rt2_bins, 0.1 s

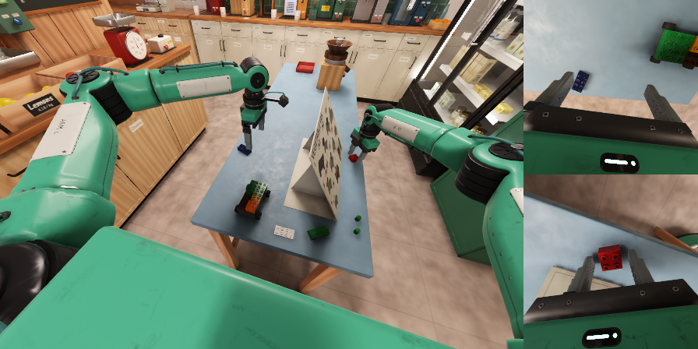R 798 -206 21, 0 0 -100, -87 -50 0, 52. L 621 201 172, 0 0 -100, -100 6 0, 110. Base. Head 17 50. Camera 131 24 574, 61 19 -77, 30 -95 0

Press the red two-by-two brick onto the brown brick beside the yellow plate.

0 128 128 128 128 128 128 134 128 128 128 128 128 128 0 128 128 128 128 128
